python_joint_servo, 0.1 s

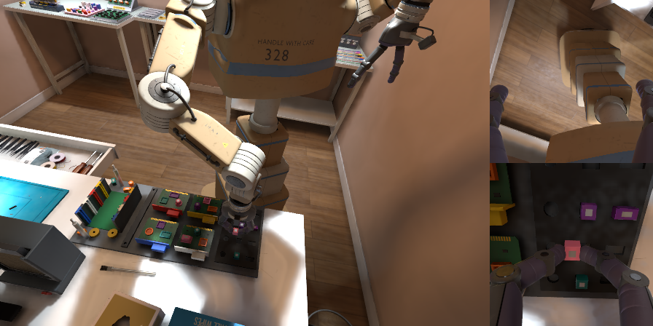R joints 70 31 -96 77 -69 -14 75, 401 -272 53, 0 0 -100, 51 86 0, 10, tips 0 -13 145, 0 14 146. L joints 144 19 -103 119 -69 46 -77, 282 145 438, 0 0 -100, 0 -100 0, 126, tips 0 75 146, 0 -74 147. Torso joints 566. Base. Camera 682 -430 689, -61 33 -72, 37 92 11
right.servo_j([1.218, 0.541, -1.677, 1.345, -1.209, -0.240, 1.311])
right.gripper.move(0.010)
right.move_thumb(0.000, -0.013, 0.145)
right.move_index(0.000, 0.014, 0.146)
left.servo_j([2.508, 0.340, -1.796, 2.075, -1.198, 0.806, -1.352])
left.gripper.move(0.126)
left.move_thumb(0.000, 0.075, 0.146)
left.move_index(0.000, -0.074, 0.147)
torso.move(0.566)
base.move(0.000, 0.000, 0.000)

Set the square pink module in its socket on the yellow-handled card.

right.servo_j([1.211, 0.688, -1.685, 1.632, -1.232, -0.304, 1.433])
right.gripper.move(0.000)
right.move_thumb(0.000, 0.002, 0.138)
right.move_index(0.000, -0.009, 0.135)
left.servo_j([2.505, 0.340, -1.796, 2.078, -1.197, 0.801, -1.349])
torso.move(0.568)
